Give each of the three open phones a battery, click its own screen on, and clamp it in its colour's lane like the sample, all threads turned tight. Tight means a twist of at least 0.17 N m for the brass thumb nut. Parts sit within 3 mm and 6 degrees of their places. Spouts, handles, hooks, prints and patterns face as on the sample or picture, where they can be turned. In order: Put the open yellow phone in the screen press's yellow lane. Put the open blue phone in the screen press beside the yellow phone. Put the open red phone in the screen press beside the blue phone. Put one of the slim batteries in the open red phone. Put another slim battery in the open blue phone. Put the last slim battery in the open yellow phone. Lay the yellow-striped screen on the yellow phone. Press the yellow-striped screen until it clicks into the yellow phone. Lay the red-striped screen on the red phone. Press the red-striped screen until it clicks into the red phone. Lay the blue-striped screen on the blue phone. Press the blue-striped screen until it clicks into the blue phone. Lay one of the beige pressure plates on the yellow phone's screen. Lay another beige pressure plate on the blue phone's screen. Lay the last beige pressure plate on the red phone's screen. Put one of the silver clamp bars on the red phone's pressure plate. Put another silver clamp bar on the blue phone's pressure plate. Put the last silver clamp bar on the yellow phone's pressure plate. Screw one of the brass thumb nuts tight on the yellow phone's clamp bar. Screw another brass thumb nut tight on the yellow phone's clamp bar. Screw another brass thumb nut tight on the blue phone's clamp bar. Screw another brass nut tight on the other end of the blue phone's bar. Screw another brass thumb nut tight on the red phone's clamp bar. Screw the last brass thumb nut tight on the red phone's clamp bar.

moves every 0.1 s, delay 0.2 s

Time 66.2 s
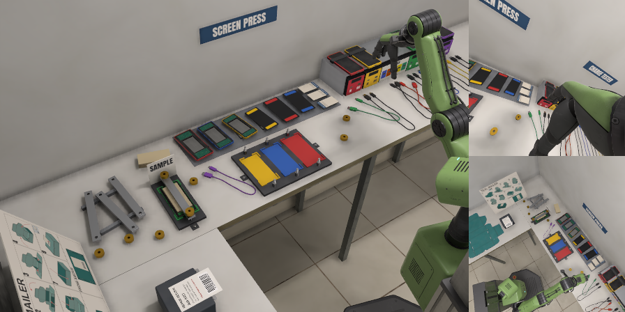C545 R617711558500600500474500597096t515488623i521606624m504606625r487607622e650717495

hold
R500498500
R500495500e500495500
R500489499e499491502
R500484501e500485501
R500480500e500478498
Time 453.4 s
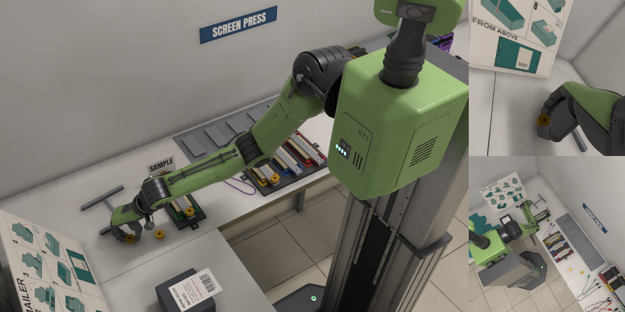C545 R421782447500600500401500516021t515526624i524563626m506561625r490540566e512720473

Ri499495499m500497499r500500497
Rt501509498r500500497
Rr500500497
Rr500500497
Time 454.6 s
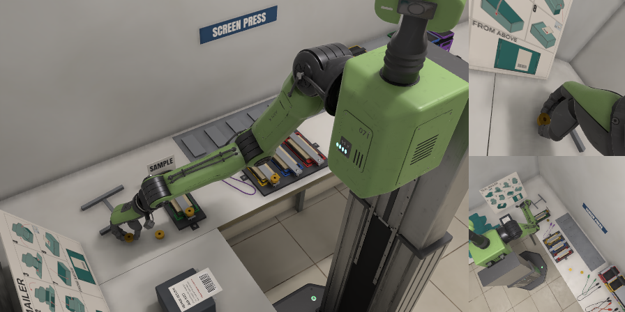C545 R421781447500600500401500516020t515528624i524563626m507561625r490541557e512718474

R512482506501503501500
R522476512500505501500
R529478517500506501500t501509498
R532482518500506501500t501510498i499493498m499497498
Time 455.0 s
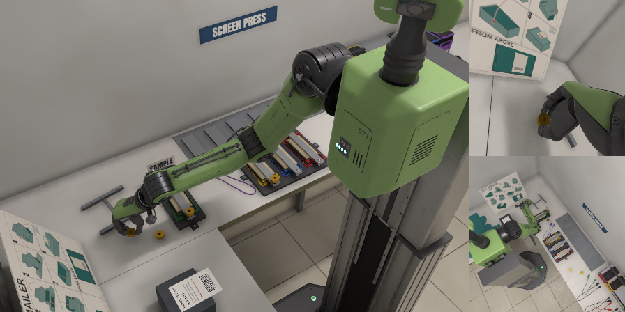C545 R423776448499600501402499518020t515527624i524563626m507561625r490543556e514718477

R534486519500506500500t501511497m499496498
R532488519500506500500t501512497
R526492516500505500500
R519495512500503500500i499492498r499500499
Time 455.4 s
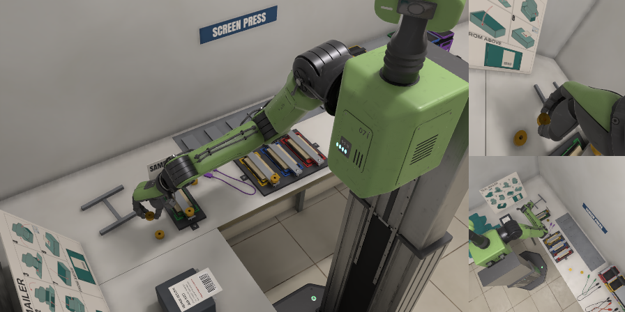C545 R438767457498600501404497528019t515528624i524563626m506561625r490543556e523715492

R510498506
hold
Rt501509498i499493498m500498499
Rt501508498i499494498
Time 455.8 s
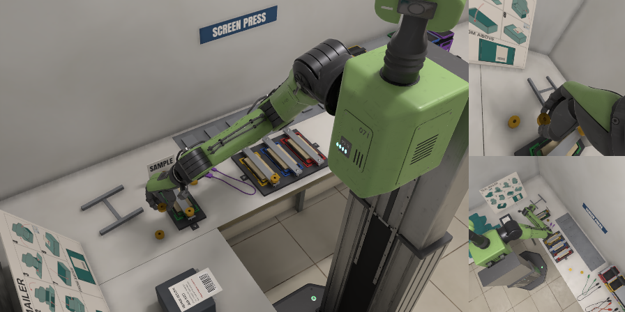C545 R445765462497600501405497532019t515528624i524563626m506561625r489543556e528711501

R500500500r500500501 B500500499
R500500500500501500500 B500500492
B500500480
R501500501 B500500465
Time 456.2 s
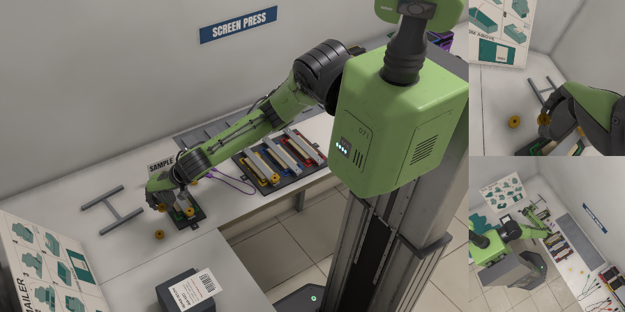C545 R445765462497600501405497532020t515527624i524563626m506561625r489543556e528711501

B500500452
B500500441
B500500434
B500500430
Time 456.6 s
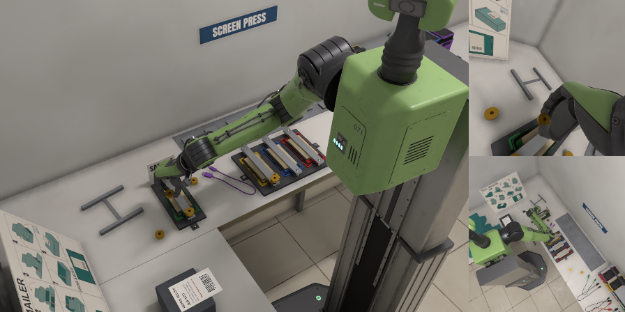C545 R450765478498600502410497544020t515527624i524563626m506561625r489543556e535711506

R500499500 B500500429
B500500430
B500500435
Rt502508498m501499500 B500500442
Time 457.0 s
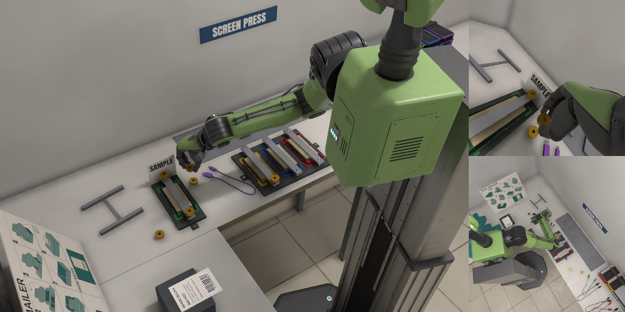C545 R465765505498600502421497562020t515527624i524563626m506561625r489543556e553711514

B500500453
B500500466
B500500480
R499500499
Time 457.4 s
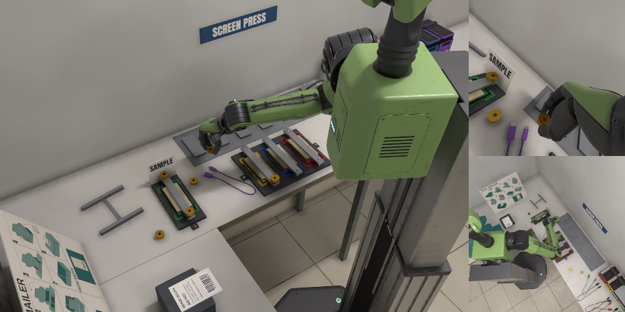C545 R479765522498600502432497573020t515527624i524563626m506561625r489543556e570711517

hold
R499500499
hold
hold
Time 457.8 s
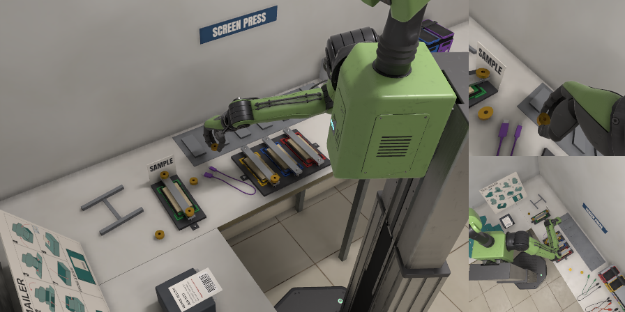C545 R482765525498600502434497575020t515528624i524563626m507561625r489543556e573711517

R509499502500501500500
R518499504500503500500
R528501508500505500500
R535503512500507500500
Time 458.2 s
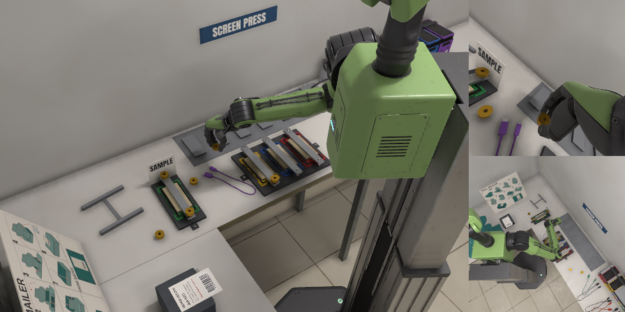C545 R483765525498600502435497576020t515528624i524563626m507561625r489543556e574710518

R537506515500508499500
R535508515499508499500
R528508513499506500500
R520506509500504499500
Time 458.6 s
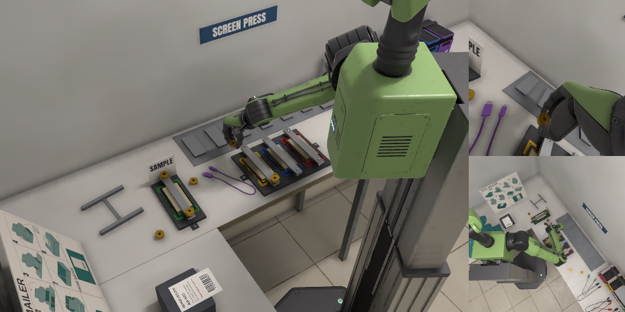C545 R499767531499600502444498583020t515528624i524563626m507561625r489543556e583701526

R511503505500503499500
hold
hold
hold
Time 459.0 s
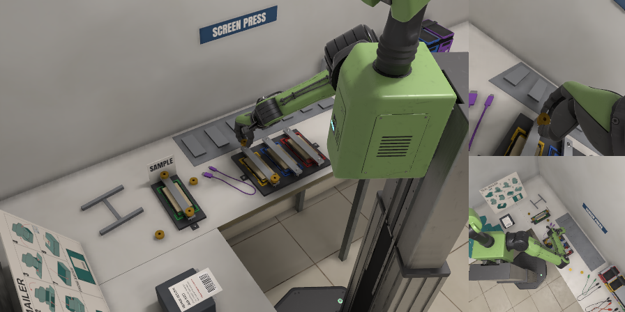C545 R507769535499600502448498586020t515528624i524563626m507561625r489543556e588694530

hold
R501503500
R501506500499500500500
R501507500
R500506500
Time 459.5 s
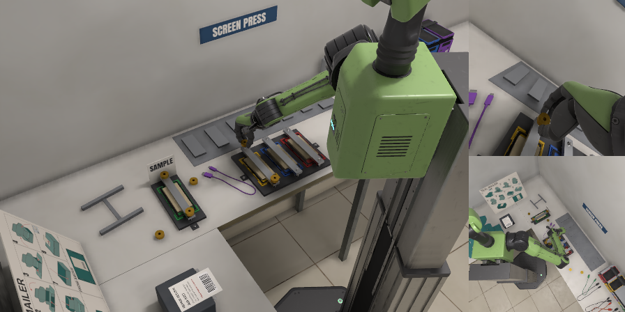C545 R507770535500600501449499586020t515528624i524563626m507561625r489543556e588695530

R500505499500500499500
R500503499
R499501500500500500500i499493498m500498499
R500501500t502509498i499492498m499497499
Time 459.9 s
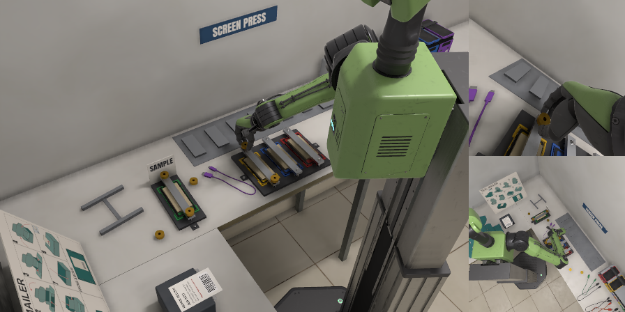C545 R507772535501600500449500586020t515527624i524563626m507562625r489543556e588697528

Rt502511498
Rm500497499r500500499
Ri498492497
hold
Rt502511497
hold
R500501499500501500500
R500501499499507500500
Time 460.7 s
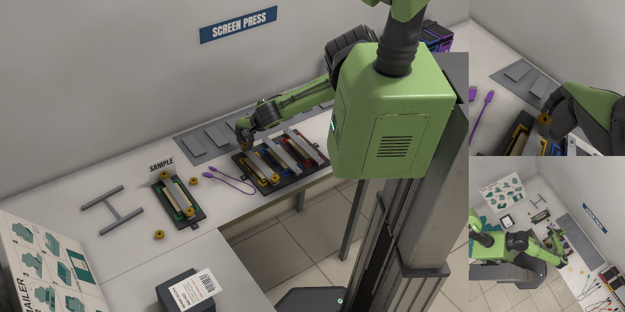C545 R507772535501600500449500586019t515528624i523563625m506561625r489543555e588697528

R500501500499514500500t502508498i499493498
R500501499499517500500t501503500i500498500m500499500
R500500499499517499500t500499500i500501500m500501500
Rt501498500i500502500m500502500
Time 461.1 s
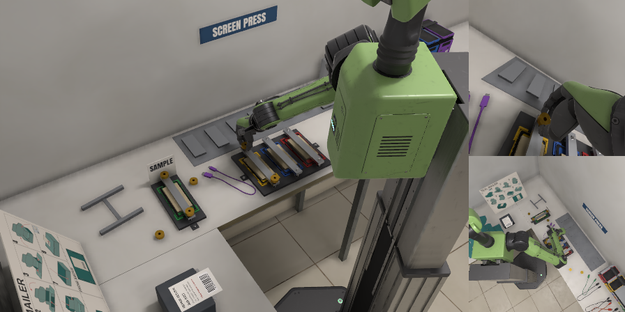C545 R507772535500600499461501592020t514528624i523563625m506561625r489543555e587699526

R498501500500500500500t501496500i500503500m500503500
R494501500500494501500t501496500i500504500m500504500
R490500500500490501500t500493500i500507500m500510500r500498505
R486499502501488501500t500496500m500508500r500499505
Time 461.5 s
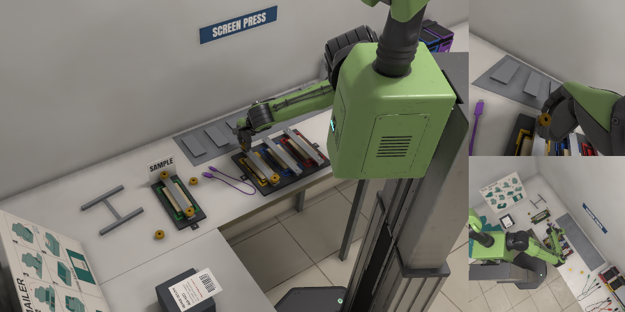C545 R506773535500600499469501595026t515524624i524566626m507564625r489543555e585703524

R483499506502488501500t500498500m500505500r501499505
R484499514503490502500t500501500r501499506
R490499522504492502500
R506499522503495501500r500499504
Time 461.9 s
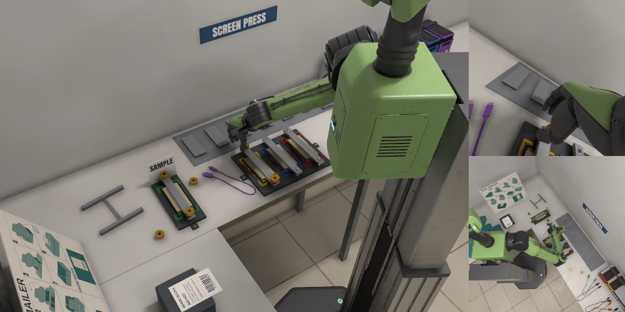C545 R500773537499600501453499588038t515520624i524572626m507573625r490541561e583702525

R522500517r500500502
R527501502499501499500t497499500
R523501486498501498500t495494501
R508500477497499498500t498490502
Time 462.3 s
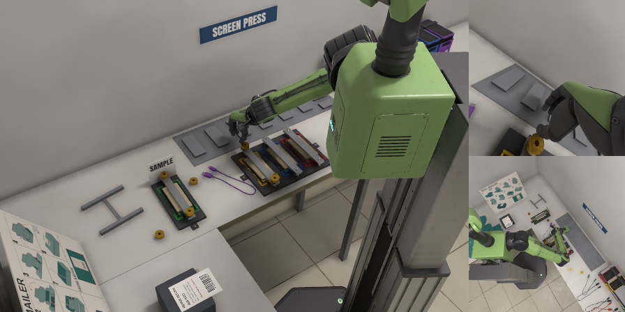C545 R502772544497600504448495585031t519527624i524572626m507573625r490540565e584695531

R493499476t500490501
R481500484499499500500t503494501
R476500496500499501500
R480500511502501502500t503501500
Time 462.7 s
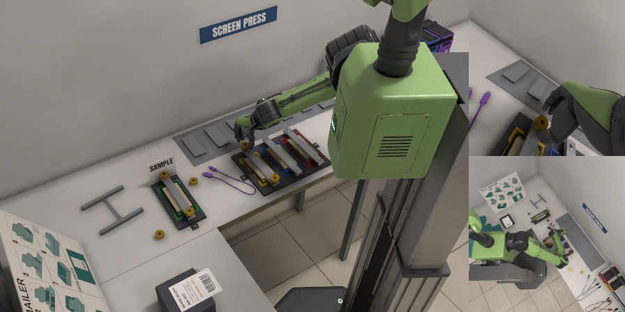C545 R505773536499600501447499585040t511518625i524572626m507573625r490540566e587696529

R489500522503502502500t502503500
R506500523t500505499
R522500517t499505499
R528500503500500499500t495502499
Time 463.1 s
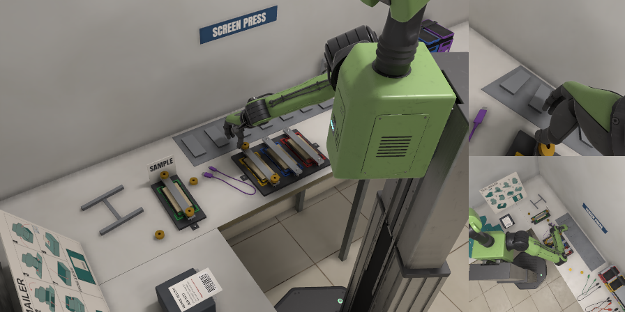C545 R498773542497600504448496585040t518517625i524572626m507573625r490540566e582700527

R524501486498500498500t493495501
R509501476497499498500t495490502
R494500475498499499500t499489502
R481499483499499500500t502493501
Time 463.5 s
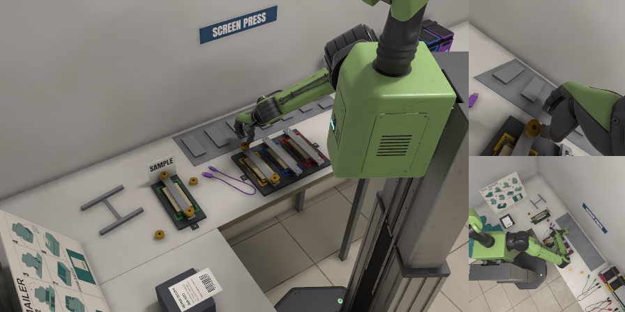C545 R508773541499600502448498586031t513526623i524572626m507573625r490540566e587693531

R475499496500499501500t504497500
R480500511502500502500t504501500
R489500522503501502500t503504500
R506499523503501501500t501505500
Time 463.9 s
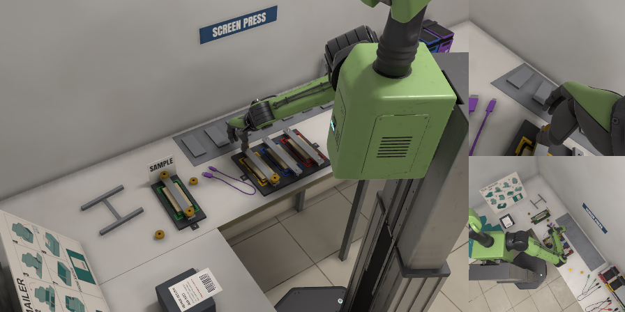C545 R501773536499600501447499585042t513515625i524572626m507573625r490540566e585700526

R522499518t498505500
R527500502499501499500t495503500
R523501485497501498500t493497500
R509500476497499498500t496491501
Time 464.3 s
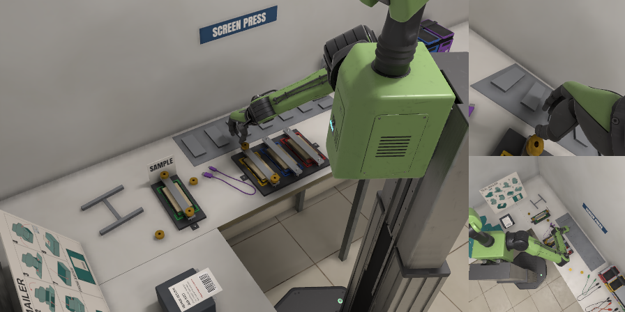C545 R502773544497600504448495585032t521525624i524572626m507573625r490540566e584695531

R496500475497498499500t500490501
R493500483t503493501
R496500493t505497500
Rt503500500
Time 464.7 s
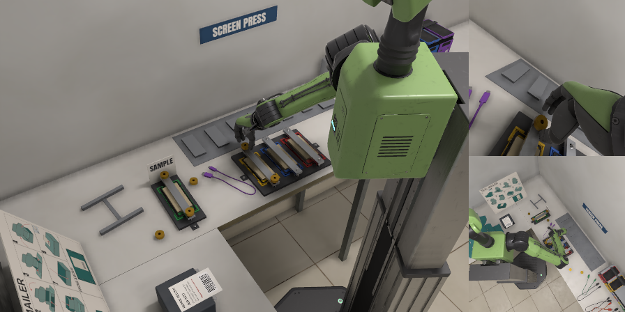C545 R506773536499600500448499585038t511520624i524572626m507573625r490540566e588696529

Rt501502500
hold
Rt500502500
R498500499i500499500m500499500
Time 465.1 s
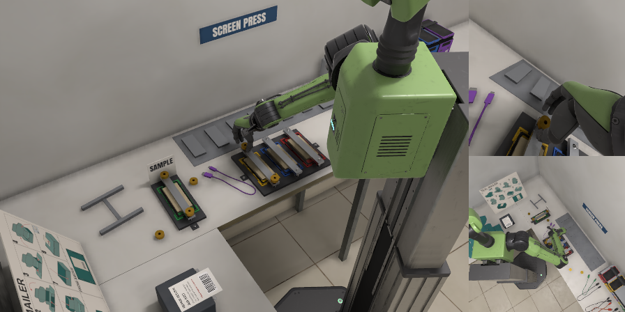C545 R506773536499600500448500585038t515520625i524572626m507573625r490540566e587697528

R489500500t500502500
R480499503501499501500
R480499512502500502500
R487499522503501502500t500505499
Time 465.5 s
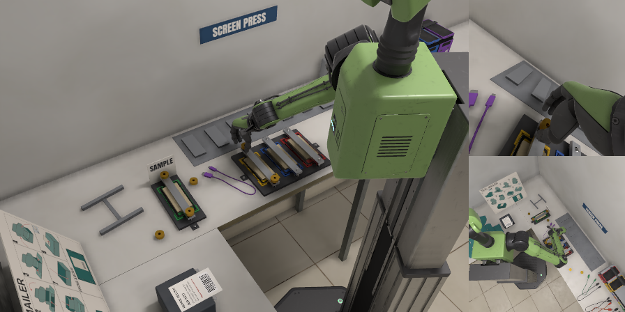C545 R504773535499600500448499585038t514519625i524571626m507572625r490540566e586699527

R505499524503501501500t499504499
R521499518502501500500
R526500502500501499500t498499500
R521500486498500498500
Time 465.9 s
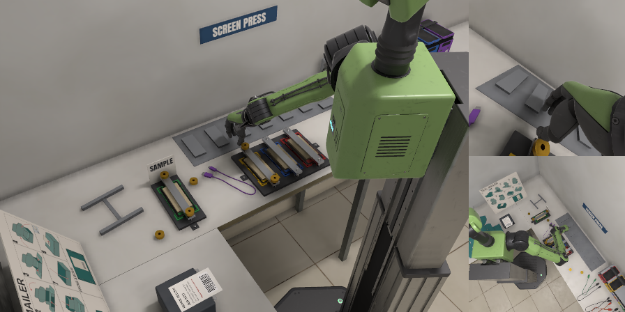C545 R501773544497600504448495585031t517525624i524571626m507572625r490540566e583698529

R508500476497499499500t499494501
R494500475497499499500t500493501
R481500483498499500500t503494501
R475499495500499501500t505498501
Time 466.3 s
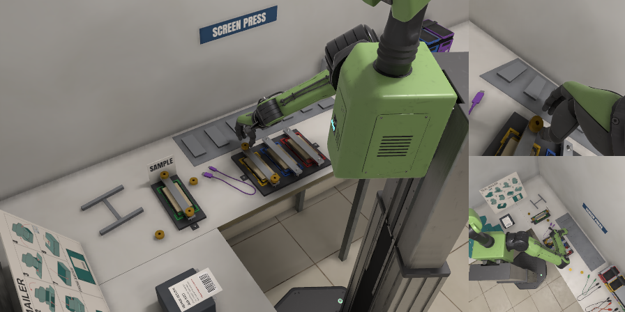C545 R508773538499600501448499585033t511523624i524571626m507572625r490540566e588694530

R478499510502500502500t505502501
R486500522503501502500t503505500
R504500524503501501500t501504500
R521499519t500504499
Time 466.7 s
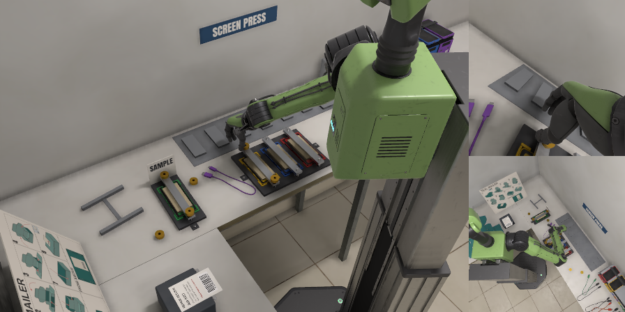C545 R499773537498600502447498585039t516518625i524571626m507572625r490540566e583700526

R527499503500501499500t497501500
R523500486498500498500t495498500
R509500476497499499500t497494501
R495500473497499499500t499493501
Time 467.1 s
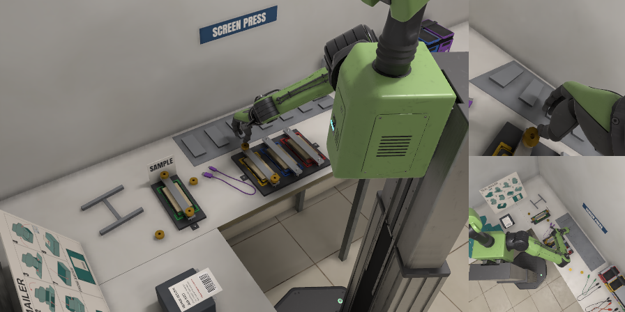C545 R505773544498600504449496586029t517527624i524571626m507572625r490540566e586694531

R482500481498499500500t502494500
R474499493500499501500t504498500
R477499510502500502500t504502500
R486500522503501502500t502504500
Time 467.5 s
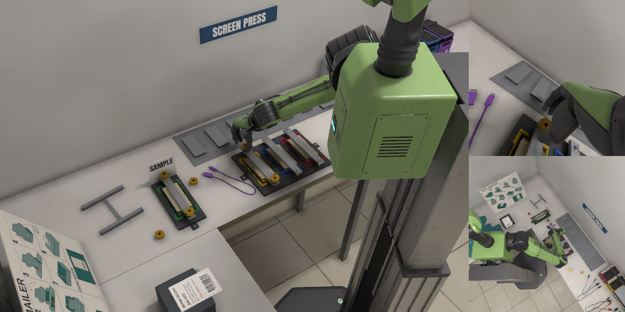C545 R505773536499600500448499585038t512518625i524571626m507572625r490540566e587698527

R504500525503501501500t500504500
R520499520502501501500
R527499504500501499500t498501500
R524500486498500498500
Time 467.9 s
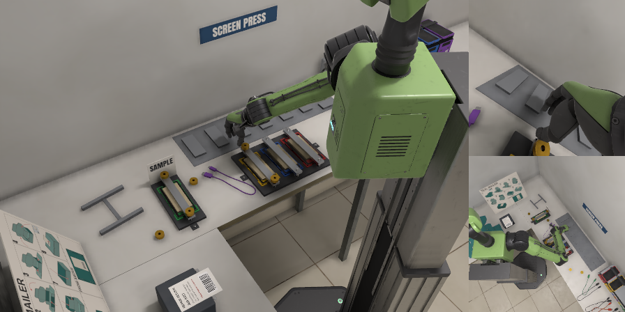C545 R500773544497600504448495585033t517523625i524571626m507572625r490540566e583699528

R510500476497499499500t498496500
R495500474497499499500t500495500
R482500481498499500500t502496500
R474499491500498501500t504499500
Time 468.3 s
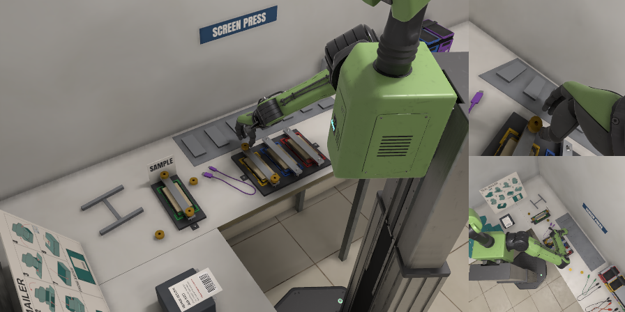C545 R508773540499600502448498586032t512525624i524571626m507572625r490540566e588694531

R476497499501496501500t505502500
R482495503502495502500t503504500
R492491503502494502500t501502500
R502488500502494501500
